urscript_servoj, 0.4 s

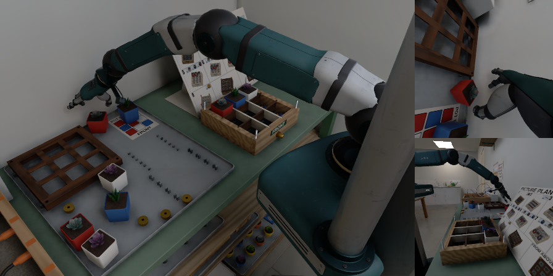R joints -29 71 50 16 -47, 756 376 112, 43 -26 -86, 42 91 -7, 84, tips 15 29 124, 27 143 97, 4 113 125. Torso joints 701. Base. Camera -211 479 730, 68 -35 -65, -46 -89 -1
servoj([-0.5126, 1.2415, 0.8736, 0.2737, -0.8213])
rq_move(31)
set_thumb([0.015, 0.029, 0.124])
set_index([0.027, 0.143, 0.097])
set_middle([0.004, 0.113, 0.125])
set_torso([0.701])
set_base([0.000, 0.000, 0.0000])

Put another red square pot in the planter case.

servoj([-0.5169, 1.2947, 0.8314, 0.2522, -0.8269])
set_thumb([0.015, 0.029, 0.125])
set_index([0.027, 0.144, 0.097])
set_base([0.000, 0.000, -0.0001])
